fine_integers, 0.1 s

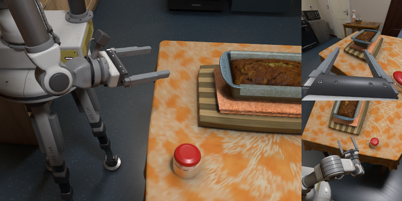R 214 377 175, -49 84 -23, 87 47 -15, 80. Camera 780 360 597, -71 1 -70, 2 100 -1
21419,37673,17468,-10392,-15256,-6334,8000

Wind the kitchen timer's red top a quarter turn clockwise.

22286,38205,14837,-10110,-16359,-4670,8000
